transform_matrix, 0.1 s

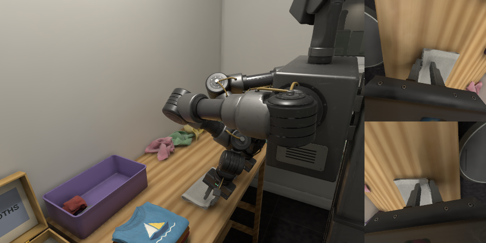R 328 -89 28, 39 0 -92, -92 3 -39, 24. L 338 116 28, 39 0 -92, 92 -4 39, 24. Base. Camera -9 794 662, 52 -77 -37, -83 -55 -4
right matrix: -0.032 -0.919 0.393 0.328 -0.999 0.034 -0.002 -0.089 -0.011 -0.393 -0.919 0.028; gripper: 0.024
left matrix: 0.033 0.918 0.395 0.338 0.999 -0.036 -0.001 0.116 0.013 0.395 -0.919 0.028; gripper: 0.024
base: 0.000 0.000 0.000

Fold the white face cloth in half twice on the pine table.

right matrix: -0.033 -0.931 0.365 0.315 -0.999 0.033 -0.004 -0.089 -0.008 -0.364 -0.931 0.036
left matrix: 0.034 0.930 0.366 0.326 0.999 -0.036 -0.002 0.117 0.011 0.365 -0.931 0.035
